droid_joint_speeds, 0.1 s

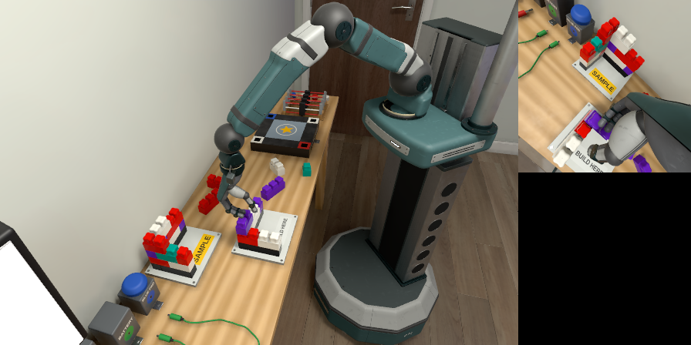R joints -4 50 84 44 42, 608 76 147, -46 37 -81, 65 -49 -59, 32, tips 15 18 124, 21 65 124, 4 65 122. Torso joints 708. Base. Camera 765 744 845, -23 -74 -63, -94 34 -6

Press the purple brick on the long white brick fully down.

[-0.01, -0.02, 0.05, -0.03, 0.01, 0.34, 0.000, 0.000, 0.000, 0.000, 0.020, -0.003, 0.000, 0.026, -0.003, 0.000, 0.000, 0.000, 0.00]
